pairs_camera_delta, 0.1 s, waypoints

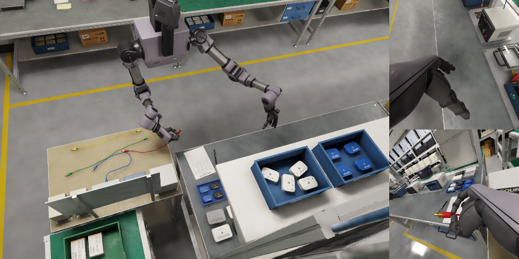R -106 34 1591, 73 0 69, 36 85 -38, 0, tips 15 37 109, 21 51 109, 5 45 62, -12 43 56, -28 40 50. L 488 -19 1629, -23 88 42, -76 11 -65, 96, tips 15 12 123, 26 -106 124, 5 -106 125, -16 -106 122, -40 -102 103. Base. Camera 1561, 9 -51 -85

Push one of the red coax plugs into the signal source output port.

R: position x=-1 y=-1 z=+1 rotation rx=+0.1 ry=-0.2 rz=+0.6 grip=+1 thumb thumb_x=+1 thumb_y=+8 thumb_z=-4 index index_x=-1 index_y=-7 index_z=-4 middle middle_x=+0 middle_y=+0 middle_z=+0 ring ring_x=+0 ring_y=+0 ring_z=+0 little little_x=+0 little_y=+0 little_z=+0 | L: position x=+0 y=+0 z=+0 thumb thumb_x=+0 thumb_y=+0 thumb_z=+0 index index_x=+0 index_y=+0 index_z=+0 middle middle_x=+0 middle_y=+0 middle_z=+0 ring ring_x=+0 ring_y=+0 ring_z=+0 little little_x=+0 little_y=+0 little_z=+0 | base forward=+0 left=+0 turn_left=+0.0
